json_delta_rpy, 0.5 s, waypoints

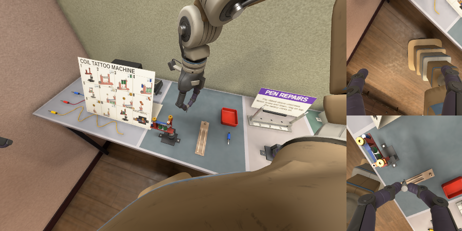R 324 -181 1043, 0 0 -100, 36 -93 0, 8, tips 0 -12 146, 0 12 146. L 283 299 1166, 0 0 -100, 0 -100 0, 126, tips 0 75 146, 0 -74 147. Base. Camera 89 -28 1358, 55 -23 -81, -38 -92 0

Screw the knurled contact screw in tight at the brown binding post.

{"right": {"position": {"x": -3.3, "y": 67.1, "z": 5.9}, "rotation": {"roll": 0.1, "pitch": 0.0, "yaw": 42.7}, "grip": 0.00, "thumb": {"thumb_x": 0.0, "thumb_y": 12.7, "thumb_z": -5.6}, "index": {"index_x": 0.0, "index_y": -18.1, "index_z": -8.2}}, "left": {"position": {"x": 0.2, "y": 0.5, "z": -0.5}}, "base": {"forward": -0.2, "left": -0.2, "turn_left": 0.0}}
